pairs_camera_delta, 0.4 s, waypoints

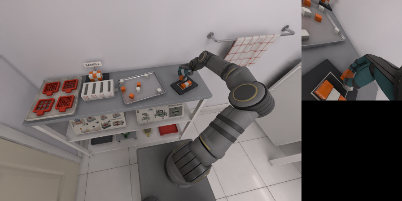R 206 -159 783, 0 59 81, -55 -67 49, 19, tips 12 23 104, 18 54 105, 4 55 106. Base. Camera 596, 0 -59 -81

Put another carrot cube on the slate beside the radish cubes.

position x=+2 y=+12 z=+19 rotation rx=+0.1 ry=-0.7 rz=-0.1 grip=-15 thumb thumb_x=+1 thumb_y=+13 thumb_z=-4 index index_x=+0 index_y=-9 index_z=-2 middle middle_x=+0 middle_y=-5 middle_z=-2 | base forward=+0 left=+0 turn_left=+0.0
